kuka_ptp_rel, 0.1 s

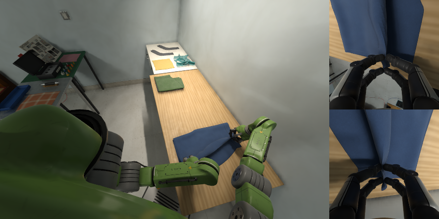R joints 11 20 28 51 155 110 88, 627 -256 867, 17 14 -97, 67 71 22, 0, tips 18 -9 144, 18 5 142, -18 7 143, -18 -9 144. L joints -60 -43 78 66 29 -130 148, 298 -26 888, 22 20 -95, -68 -67 -30, 0, tips 18 10 145, 18 -6 143, -18 -7 144, -18 8 144. Torso joints 764. Base. Camera 101 33 1604, 56 28 -78, 45 -89 0

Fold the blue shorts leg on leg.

R: PTP_REL {A1 0.90, A2 -1.24, A3 -0.06, A4 0.94, A5 1.46, A6 -0.93, A7 -1.58}
L: PTP_REL {A1 -2.38, A2 1.32, A3 -1.10, A4 -1.84, A5 -1.86, A6 0.48, A7 2.29}
